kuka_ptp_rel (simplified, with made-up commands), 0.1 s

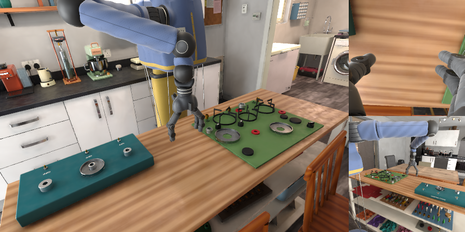R joints 105 57 -121 107 -71 2 49, 698 -431 128, -1 -1 -100, 1 100 -1, 116, tips 0 -70 177, 15 68 178, -15 68 178. Torso joints 821. Base. Camera 1282 -838 584, -76 46 -47, 55 83 -7

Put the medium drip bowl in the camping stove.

PTP_REL {A1 -0.52, A2 -2.14, A3 0.51, A4 -0.13, A5 0.24, A6 0.11, A7 2.04}
GRIP(116.8)
